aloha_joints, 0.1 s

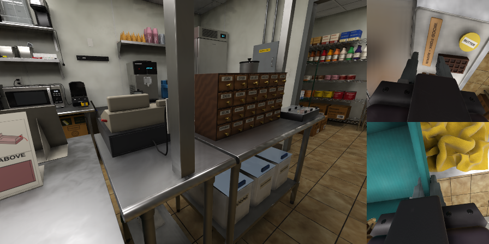R joints 22 -5 78 87 28 10 -50, 361 -290 121, 20 1 -98, 0 -100 -1, 13. L joints -8 45 24 84 0 22 -83, 504 127 103, 9 -1 -100, -100 1 -9, 40. Torso joints 808. Base. Camera 1579 1060 382, -79 54 -28, 57 82 -3
[-0.136, 0.779, 0.414, 1.475, 0.006, 0.381, -1.447, 0.42, 0.387, -0.083, 1.354, 1.521, 0.495, 0.182, -0.865, 0.14, 0.808, 0.000, 0.000, 0.000]

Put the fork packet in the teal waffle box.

[-0.138, 0.801, 0.418, 1.462, 0.005, 0.368, -1.444, 0.42, 0.389, -0.089, 1.360, 1.516, 0.502, 0.188, -0.873, 0.08, 0.808, 0.000, 0.000, 0.000]
